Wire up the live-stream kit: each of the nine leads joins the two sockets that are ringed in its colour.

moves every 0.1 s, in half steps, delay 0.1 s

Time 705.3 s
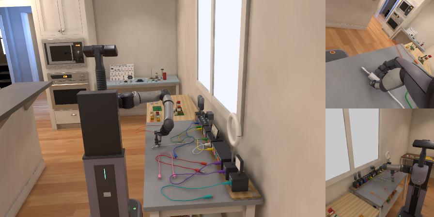C517 R484692660482598493463500593021t513522605i518556605m503556605r490556602e499615707

R498500501
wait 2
R498502501t499506500i500495500m500496501r499495500
hold
Rt500506500i500495500m500496501r500495500
R499500498t500506500i500495500m500495500r500495500
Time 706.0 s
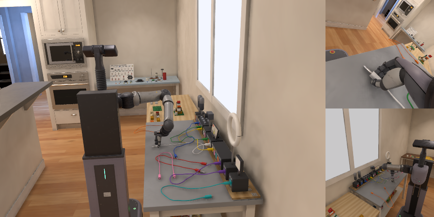C517 R483692661482598493463500593013t512527605i518552606m503553605r489551602e499615707

Rt500501500i500499500m500495500r500495500
R499496498t500500499m500495500r500495500
R499482498t501510497i500494498m500499499
R500464500t502521492i499488496m501497498
R504442502500494500500t503530487i499484494m501494497
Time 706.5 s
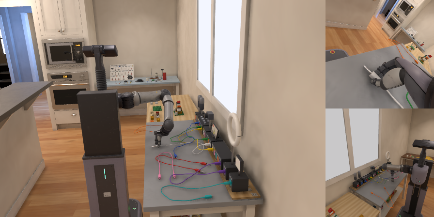C517 R484690660482598493463500593009t513529605i518551606m503551605r489546602e498615708

R510432508500484500500t503530486i499482493m501493496r501495498
R525446515500462500500m500492496r501495498
R539468523500442500500e470502555
R551486527500428500500t503529486e464508557
R554492528500424500500
